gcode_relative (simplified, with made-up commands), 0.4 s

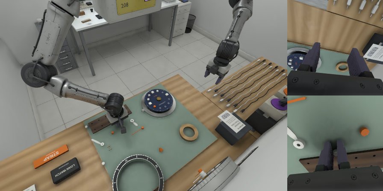R 326 -275 30, 0 1 -100, -1 -100 -1, 12. L 450 248 191, 0 1 -100, 100 9 0, 60. Base. Camera 736 -409 756, -52 37 -77, 56 83 2

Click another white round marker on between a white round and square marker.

T1 G91 G1 X-0.1 Y2.5 Z12.0 A0.0 B0.0 C0.5 S0.0
